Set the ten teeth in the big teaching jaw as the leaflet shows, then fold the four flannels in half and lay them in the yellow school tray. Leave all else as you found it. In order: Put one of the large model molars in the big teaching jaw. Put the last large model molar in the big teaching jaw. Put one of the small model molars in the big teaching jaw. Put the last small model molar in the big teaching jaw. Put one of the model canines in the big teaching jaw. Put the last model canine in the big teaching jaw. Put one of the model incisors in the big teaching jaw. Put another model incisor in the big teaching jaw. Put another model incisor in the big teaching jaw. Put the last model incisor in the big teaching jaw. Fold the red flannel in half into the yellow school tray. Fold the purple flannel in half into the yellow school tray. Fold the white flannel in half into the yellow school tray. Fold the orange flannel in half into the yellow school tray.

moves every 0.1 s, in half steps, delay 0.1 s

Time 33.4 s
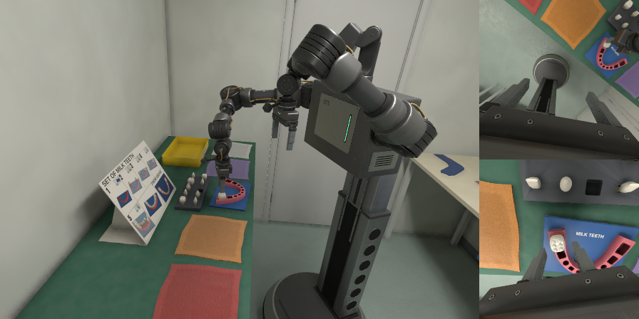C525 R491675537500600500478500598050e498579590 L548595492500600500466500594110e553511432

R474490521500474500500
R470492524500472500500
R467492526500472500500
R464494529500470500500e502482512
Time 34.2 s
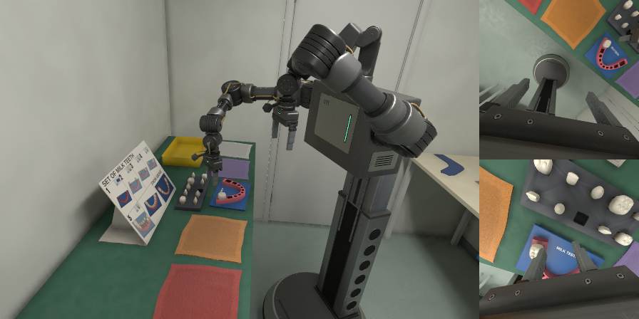C525 R478672547500600500443500582050e499574595 L548595492500600500466500594110e553511432

R459498535500464500500
R458500534501464502500
R456500535501464502500
R456500535500464500500
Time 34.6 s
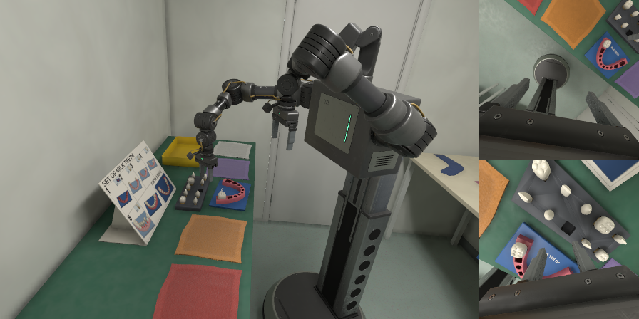C525 R470672554500600500425500566050e499572597 L548595492500600500466500594110e553511432

R458500534500464500500
R460504533500464500500
R460504533501464502500
R461504531500466500500e497492490
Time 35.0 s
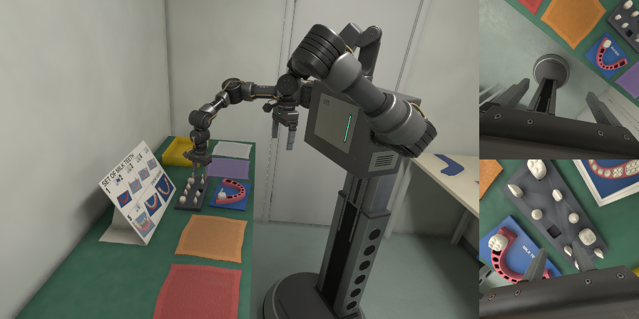C525 R462672560500600500411501546050e499571597 L548595492500600500466500594110e553511432

R464504532500468500500e496490488
R466506528500470500500
R467508526501472502500
R470508524501472502500
